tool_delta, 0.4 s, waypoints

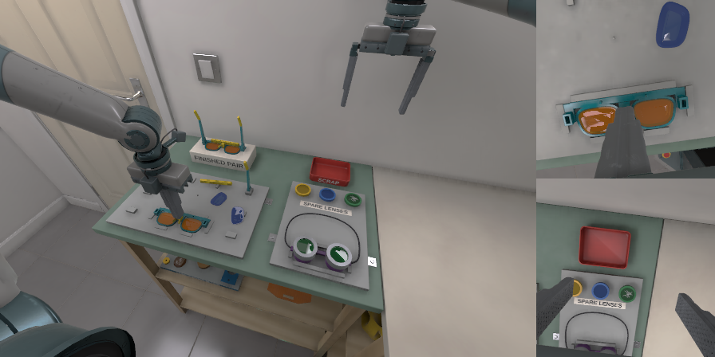R 262 253 534, 0 100 0, 96 0 -30, 128. L -244 486 374, 0 100 0, 96 0 -27, 0. Base. Camera 520, 0 69 72, 100 0 0

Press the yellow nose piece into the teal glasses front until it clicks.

R500500500 L500499514500500500501 B500500500
